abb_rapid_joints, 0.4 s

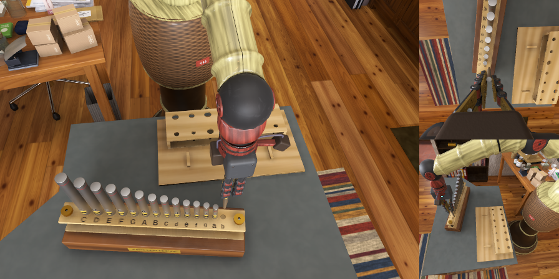R joints 20 51 14 46 0 68 93, 783 -271 261, -1 0 -100, -92 39 1, 11. Torso joints 310. Camera 1012 -479 860, -49 32 -81, 52 85 2
MoveAbsJ [19.9,50.8,14.4,46.4,0.0,68.5,93.2], vmax, fine, tool0;
g_MoveTo 11.1;
Set_torso [309.6];

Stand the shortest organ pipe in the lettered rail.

MoveAbsJ [20.2,54.5,12.8,42.8,-0.3,69.5,91.8], vmax, fine, tool0;
g_MoveTo 0.1;
